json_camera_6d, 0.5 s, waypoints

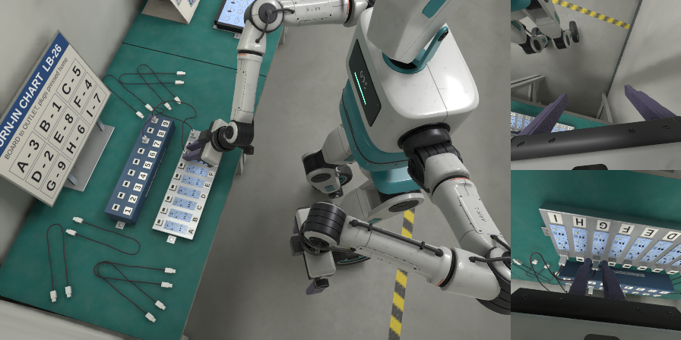R -203 -53 1270, -63 16 76, -27 87 -41, 25. L 112 201 927, -2 42 91, 17 89 -42, 128. Base. Camera 1183, 2 -42 -91
{"right": {"position": [-0.203, -0.053, 1.270], "rotation": [0.729, 0.464, 0.503, -0.273, 0.871, -0.408], "gripper": 0.025}, "left": {"position": [0.112, 0.201, 0.927], "rotation": [0.985, -0.147, 0.088, 0.170, 0.893, -0.416], "gripper": 0.128}, "base": [0.000, 0.000, 0.000]}

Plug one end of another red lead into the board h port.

{"right": {"position": [-0.152, -0.079, 1.181], "rotation": [0.730, 0.465, 0.501, -0.272, 0.870, -0.412], "gripper": 0.025}, "left": {"position": [0.112, 0.201, 0.928], "rotation": [0.985, -0.146, 0.088, 0.170, 0.893, -0.416], "gripper": 0.128}, "base": [0.000, 0.000, 0.000]}
